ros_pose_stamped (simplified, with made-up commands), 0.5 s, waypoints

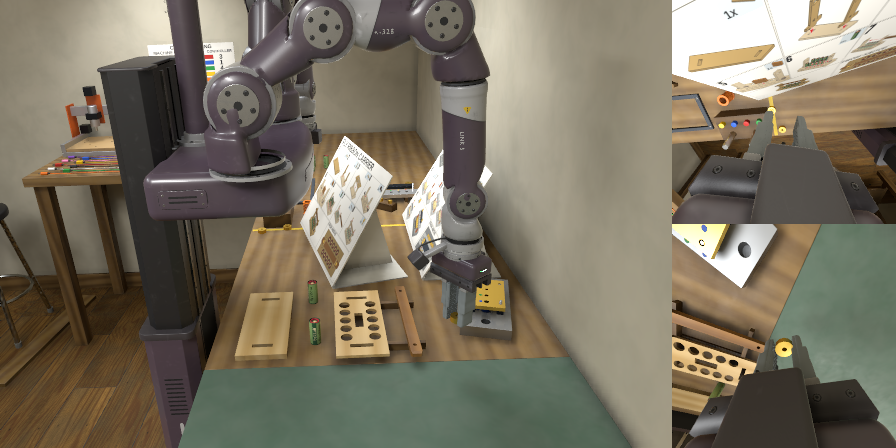R 402 -195 970, 0 0 -100, 57 -82 0, 24. L 118 437 1058, 0 -1 -100, -28 -96 1, 31. Base. Camera 188 -994 1488, 0 92 -39, 100 -2 -3
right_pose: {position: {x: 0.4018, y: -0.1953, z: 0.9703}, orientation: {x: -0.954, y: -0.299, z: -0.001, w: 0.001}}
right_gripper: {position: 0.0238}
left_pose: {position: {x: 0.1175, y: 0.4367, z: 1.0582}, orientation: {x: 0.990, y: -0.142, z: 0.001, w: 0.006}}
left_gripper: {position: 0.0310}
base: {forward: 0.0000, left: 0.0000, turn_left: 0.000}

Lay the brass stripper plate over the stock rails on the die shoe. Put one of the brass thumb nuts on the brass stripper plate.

right_pose: {position: {x: 0.4018, y: -0.1954, z: 0.9703}, orientation: {x: -0.954, y: -0.299, z: -0.001, w: 0.001}}
right_gripper: {position: 0.0127}
left_pose: {position: {x: 0.0875, y: 0.4533, z: 1.0172}, orientation: {x: 0.971, y: 0.238, z: -0.001, w: 0.000}}
left_gripper: {position: 0.0469}
base: {forward: 0.0001, left: -0.0001, turn_left: 0.000}
